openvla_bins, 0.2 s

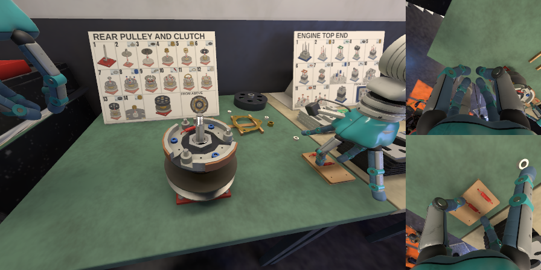R 303 58 319, -1 76 65, 99 -10 13, 43, tips 0 -28 123, 91 0 113, 0 28 123, -92 0 112. L -226 -42 189, 1 79 61, -3 -61 79, 18, tips 0 15 123, 15 0 123, 0 -16 124, -15 0 123. Base. Head -9 38. Camera 271, 0 -79 -62

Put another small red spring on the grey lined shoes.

128 133 131 128 128 128 87 128 128 128 128 128 128 128 128 128 128 128 128 128 128 128 128 128 128 36 128 128 128 128 128 128 128 128 128 128 128 128 128 128 128 128 128
